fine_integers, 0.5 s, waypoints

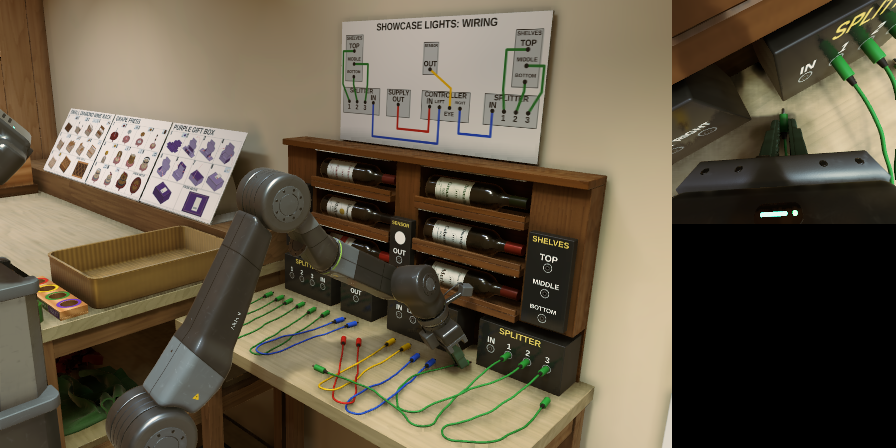R 689 -195 797, 47 -23 -85, -43 -90 0, 12. Base. Camera -347 -797 1414, 70 66 -26, 69 -72 1
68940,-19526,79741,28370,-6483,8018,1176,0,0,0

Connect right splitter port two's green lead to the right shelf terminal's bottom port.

67258,-20687,85678,28535,-6050,8067,0,4,-1,-1
